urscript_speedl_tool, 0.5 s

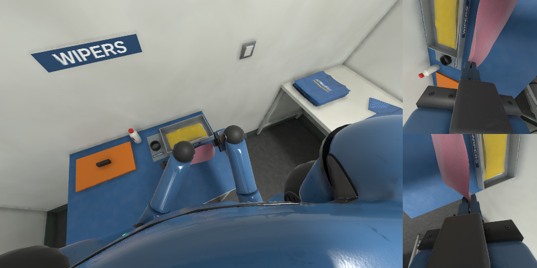R 80 677 367, -18 92 35, -34 -39 86, 8. L -95 670 297, -16 92 36, 37 39 -84, 2. Base. Head -16 58. Camera 853, 0 85 53, 100 0 0

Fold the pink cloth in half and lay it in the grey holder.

speedl(in_tool([-0.003, 0.025, -0.018, -0.04, -0.04, -0.06]), a=5) # right
rq_move(243) # right
speedl(in_tool([-0.001, -0.014, -0.008, 0.02, 0.01, 0.00]), a=5) # left
rq_move(255) # left
set_base([0.000, 0.000, 0.000])
set_head([0.00, 0.00])
